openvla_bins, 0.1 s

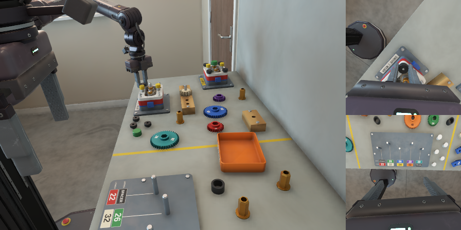R -165 25 305, 9 87 49, 14 48 -87, 110. L -140 -142 1065, 9 87 49, 77 -37 51, 25. Base. Camera 470, -9 -87 -49

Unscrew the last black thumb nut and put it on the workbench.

128 128 128 128 128 128 255 128 128 128 124 88 105 35 128 128 128
